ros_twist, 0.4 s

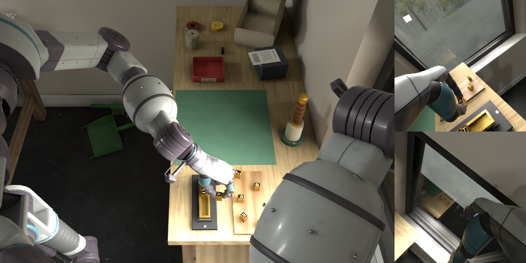R 756 -277 590, 0 0 -100, 100 0 0, 119, tips 21 -14 152, 30 130 154, 6 130 155. L 536 32 97, 9 -5 -99, -95 28 -10, 4, tips 22 -41 152, 25 -75 154, 9 -56 78. Base. Camera 344 -610 1244, 12 61 -78, 98 -18 1

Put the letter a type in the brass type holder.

right_twist: {linear: {x: 0.000, y: 0.000, z: 0.000}, angular: {x: 0.00, y: 0.00, z: 0.00}}
right_gripper: {position: 0.119}
right_thumb: {thumb_x: 0.000, thumb_y: 0.000, thumb_z: 0.000}
right_index: {index_x: 0.000, index_y: 0.000, index_z: 0.000}
right_middle: {middle_x: 0.000, middle_y: 0.000, middle_z: 0.000}
left_twist: {linear: {x: -0.088, y: 0.034, z: -0.039}, angular: {x: -0.02, y: -0.08, z: 0.43}}
left_gripper: {position: 0.000}
left_thumb: {thumb_x: 0.000, thumb_y: 0.000, thumb_z: 0.000}
left_index: {index_x: 0.000, index_y: 0.000, index_z: 0.000}
left_middle: {middle_x: 0.000, middle_y: 0.000, middle_z: 0.000}
cmd_vel: {linear: {x: 0.000, y: 0.000}, angular: {z: 0.000}}
